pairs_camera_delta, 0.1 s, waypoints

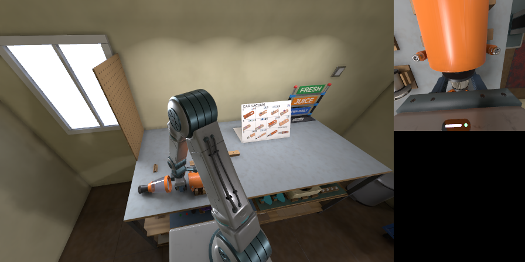R -90 308 748, 1 76 64, 16 64 -76, 51. Base. Head -10 40. Camera 1528, 0 -76 -64

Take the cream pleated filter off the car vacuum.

position x=+0 y=+0 z=-1 rotation rx=+0.0 ry=+0.0 rz=+0.0 grip=+24 | base forward=+0 left=+0 turn_left=+0.0 | head pan=-0.1 tilt=+0.0
